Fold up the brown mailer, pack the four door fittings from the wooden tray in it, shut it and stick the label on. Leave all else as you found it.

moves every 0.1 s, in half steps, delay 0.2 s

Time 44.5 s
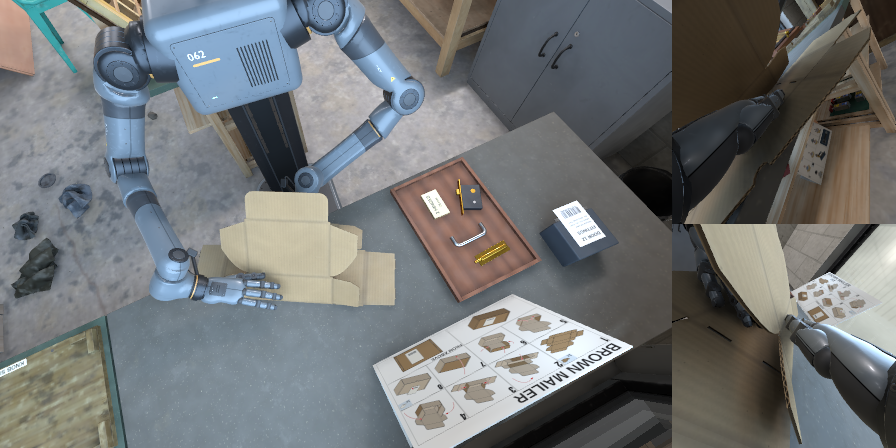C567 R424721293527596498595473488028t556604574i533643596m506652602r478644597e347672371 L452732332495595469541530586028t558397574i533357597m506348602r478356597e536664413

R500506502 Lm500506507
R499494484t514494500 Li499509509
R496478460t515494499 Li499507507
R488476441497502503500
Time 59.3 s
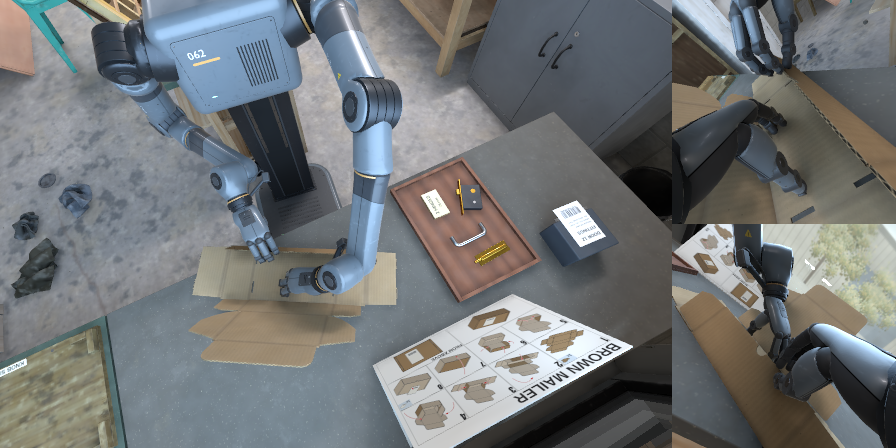C567 R442704317517591463538460417009t519538621i525560623m506567623r486565621e362680417 L466718298498600499600502492086t516505624i528401625m506404624r483400621e510614356

R500510490i500501501
Rt498490502i500503501m500498500r500503500
Rt498489503r500503500
R499506496500500500500t497488503
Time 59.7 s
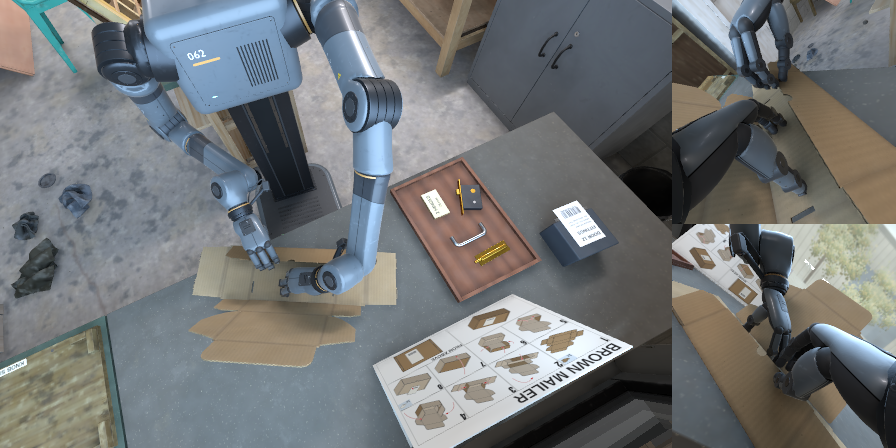C567 R441707313517591463538459417010t519538621i525563624m506567624r486562621e362681414 L466718298498600499600502492086t516505624i528401625m506404624r483400621e510614356

Rt498490502
Rt498492501
Rt498494501
hold
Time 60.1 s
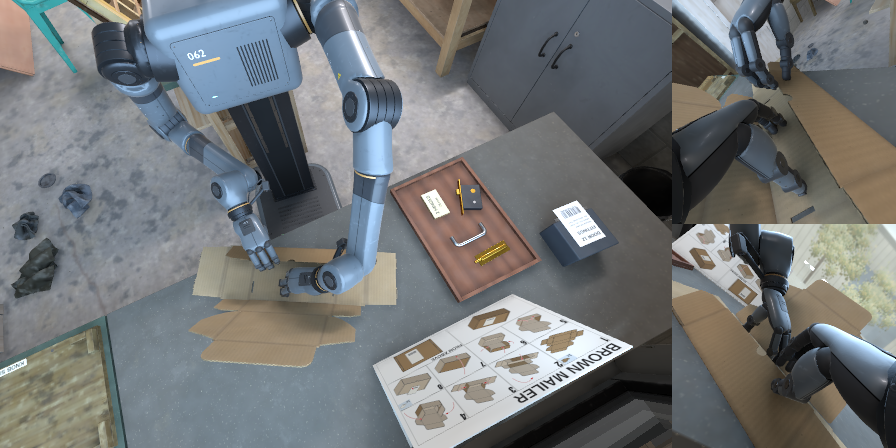C567 R441707313517591463538459417021t517527624i525565624m506566624r486565621e362681415 L466718298498600499600502492086t516505624i528401625m506404624r483400621e510614356

R501506496t498498501
hold
Rt499500500
Rt499501500
hold
Rt499502499
Rt499502499
Rt499503499
hold
Rt499504499
R501500504t500505499
R505482532502500502500
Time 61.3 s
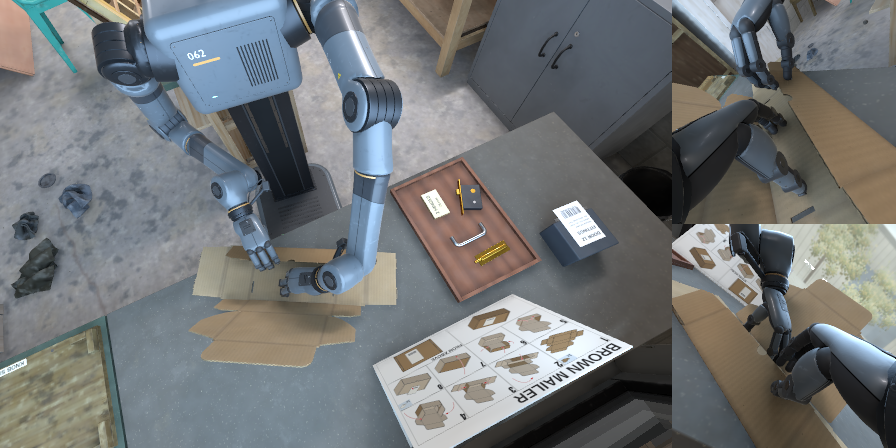C567 R441707313517591463538459417023t516525624i525565624m506566624r486565621e362681415 L466718298498600499600502492086t516505624i528401625m506404624r483400621e510614356

R506470558505500503500
R507484574
R508502576502500502500t500499500i500501500r500501500e490476561
R508512566t500498500
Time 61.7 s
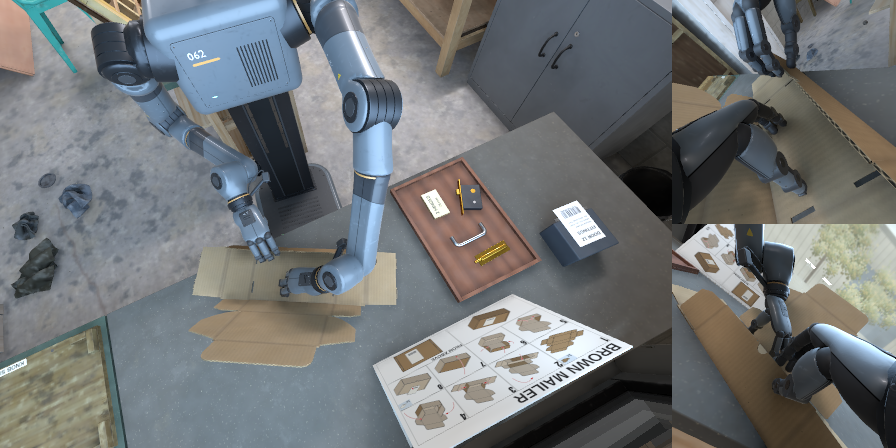C567 R442703321516592465538461416019t516529623i525565624m506566624r486565621e362680420 L466718298498600499600502492086t516505624i528401625m506404624r483400621e510614356

R504502548
R493458526502500500500t500499500i500499500
R484428512500494498500t501503500i500497500m500497500r500496500
R477452509495480497500i500496500r500495500
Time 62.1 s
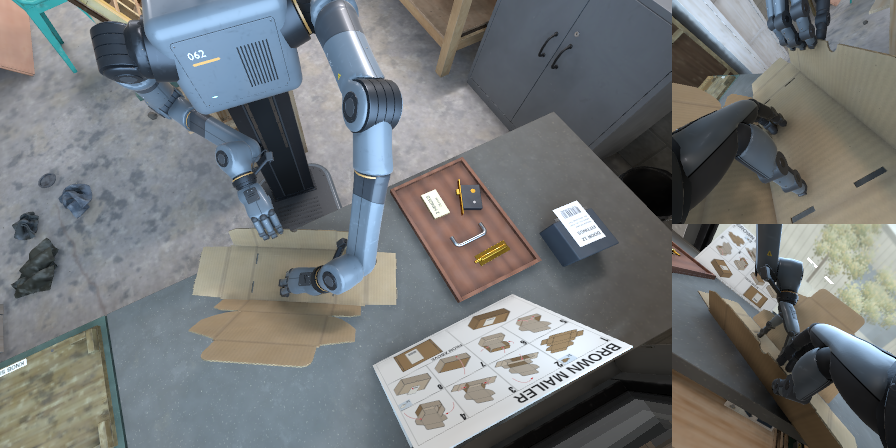C567 R443704336515592465539462416021t516528623i525566625m506566624r486566621e360675432 L466718298498600499600502492086t516505624i528401625m506404624r483400621e510614356

R476488511491466498500t500504500i500496500m500496500r500495500
R472502514489456496500t500503500i500495500m500496500r501494500
R467504517487454495500t500503500i500495500r500494500
R463506520486454493500t500503500i500495500m500496500r501494500
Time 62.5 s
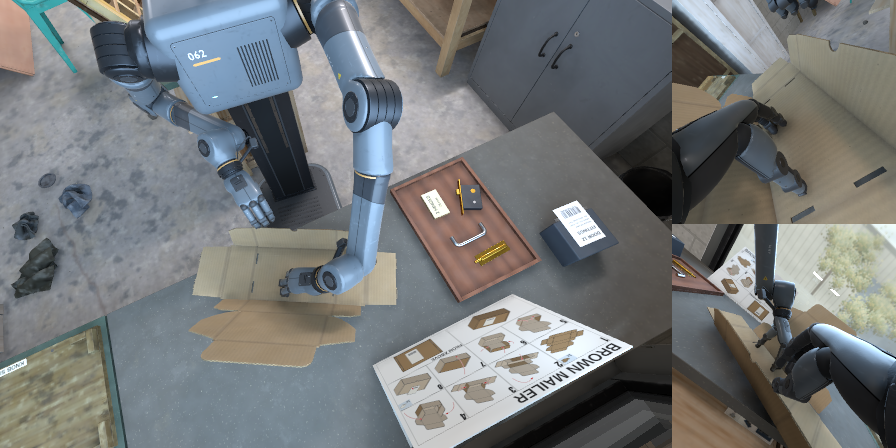C567 R439693339522591464550458424015t517531623i525562625m506563624r486562621e348670430 L466718298498600499600502492086t516505624i528401625m506404624r483400621e510614356

R461508520486452493500t500503501i500495500m500496501r501494500
R457510521487452495500t500503501i500495500m500496501r500495500
R454512524487454495500t500504500i500495500m500496500
R450512527487454495500t500506500i500496500m500494500
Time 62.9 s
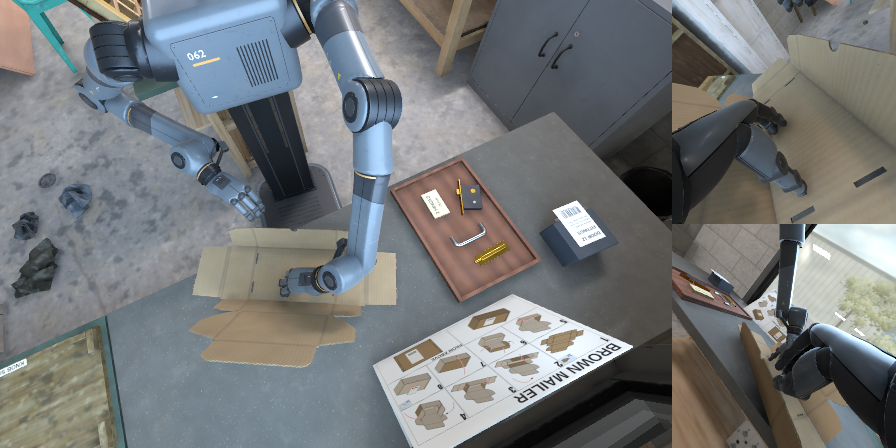C567 R431694344539585466570448451006t517534623i524557625m506558624r487555621e324653421 L466718298498600499600502492086t516505624i528401625m506404624r483400621e510614356

R447514528487452495500t500506500
R441516529489452494500t500503499i500498499m500499499
R446514526491458494500t501514495i499492497m500496498
R470510514493476497500t502520492i499488495m500494497
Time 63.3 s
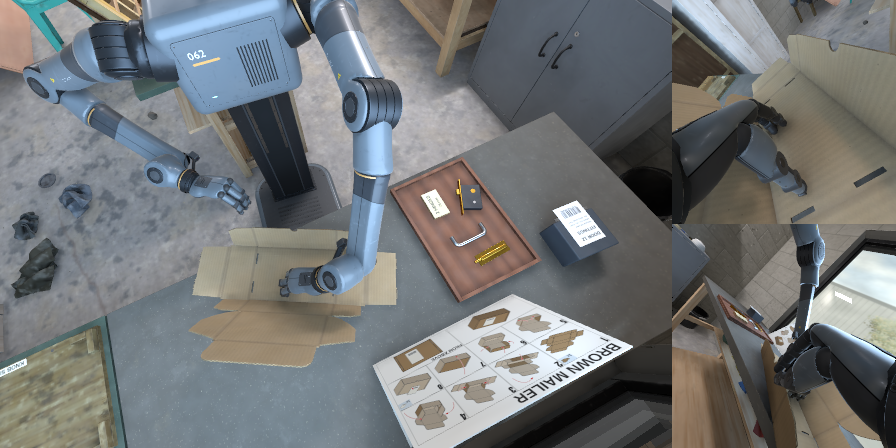C567 R420695350554580473580442485000t517539624i524552625m506552625r487551621e312635413 L466718298498600499600502492086t516505624i528401625m506404624r483400621e510614356

Rt502515494i499491496m500495498
Rt501506498i500495498m500498499
Rt501501499i500498499m500499500
Rm500500501
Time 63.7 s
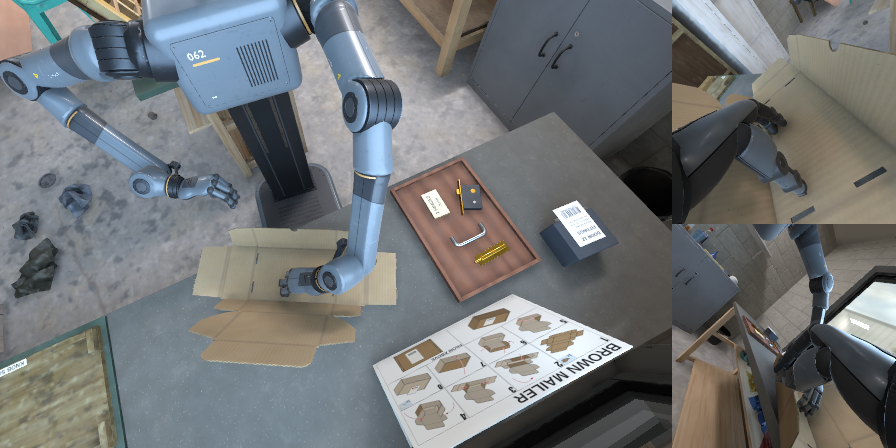C567 R413697354560577480579439504000t516543623i524551625m506551624r487551621e309628408 L466718298498600499600502492086t516505624i528401625m506404624r483400621e510614356

Rm500499500
hold
R503502497
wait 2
R504542491502498500500i500498500
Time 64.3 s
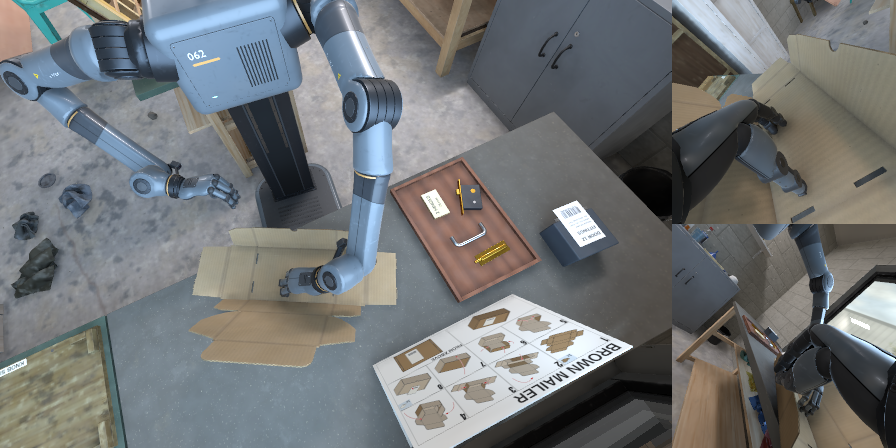C567 R413697354560577480579439504000t516541623i524552624m506550624r487551621e310628408 L466718298498600499600502492086t516505624i528401625m506404624r483400621e510614356

R507580484
R503576477500496500500
R498558472i500498499
R489542455
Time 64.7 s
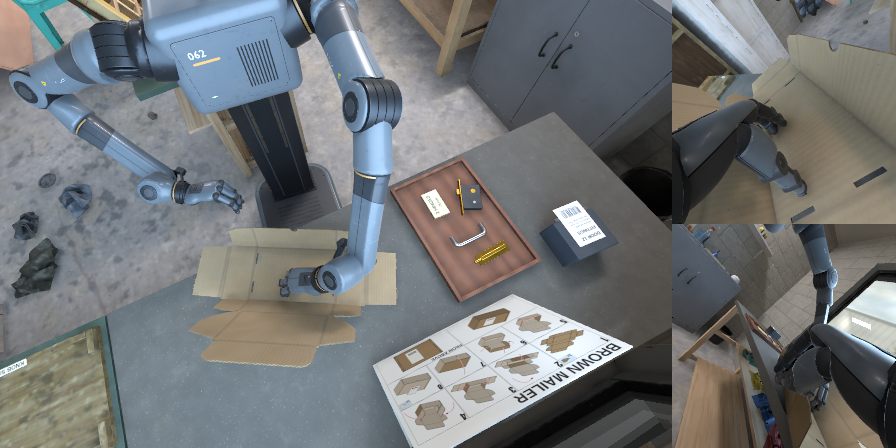C567 R414706353561577481579439504000t516541623i524552625m506550624r487551621e311636406 L466718298498600499600502492086t516505624i528401625m506404624r483400621e510614356

R481528441
R482516432
R486506432
R495502429502500502500
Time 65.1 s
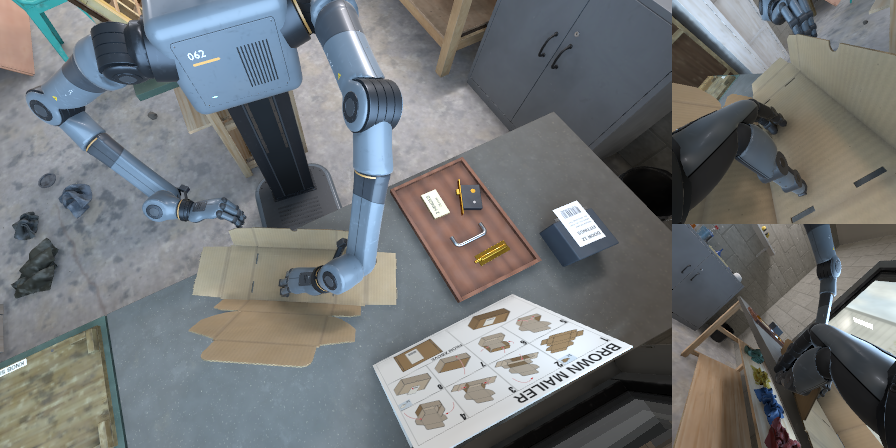C567 R411715344561577482579439505000t516541623i524552625m506550624r487551621e314643399 L466718298498600499600502492086t516505624i528401625m506404624r483400621e510614356

R506502429504500501500
R521500434506500501500
R535496444508500500500
R552496458509500502500
